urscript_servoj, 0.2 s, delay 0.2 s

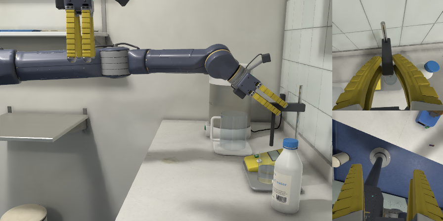R joints 123 33 -86 113 -98 123 -142, 429 -124 421, 0 0 -100, 5 -100 0, 110. L joints 92 6 -90 36 -125 49 -163, 986 76 260, 79 -15 -59, -18 -98 0, 24. Camera 540 -858 468, 10 97 -22, 100 -10 0
servoj([2.1510, 0.5837, -1.5012, 1.9724, -1.7057, 2.1385, -2.4806]) # right
rq_move(0) # right
servoj([1.6082, 0.1046, -1.5769, 0.6234, -2.1814, 0.8509, -2.8526]) # left
rq_move(199) # left

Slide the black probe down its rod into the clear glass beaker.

servoj([2.1508, 0.5841, -1.5018, 1.9718, -1.7061, 2.1385, -2.4817]) # right
servoj([1.5866, 0.1002, -1.5738, 0.6124, -2.1817, 0.8260, -2.8424]) # left
rq_move(218) # left
